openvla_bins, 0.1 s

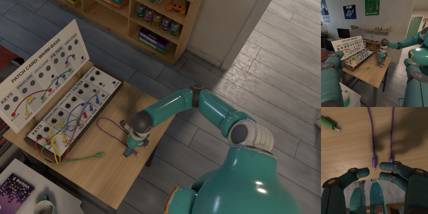R -104 161 1075, -18 47 86, 59 -65 48, 18, tips 0 -18 130, 12 17 130, -12 17 131. L -160 361 607, 4 -83 55, 98 13 13, 126, tips 0 75 145, 12 -74 147, -12 -74 147. Base. Camera 1071, 15 -48 -86

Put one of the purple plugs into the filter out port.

129 129 128 128 128 128 37 128 128 128 128 128 128 128 128 128 128 128 128 128 128 128 255 128 128 128 128 128 128 128 128 128 128 128 128
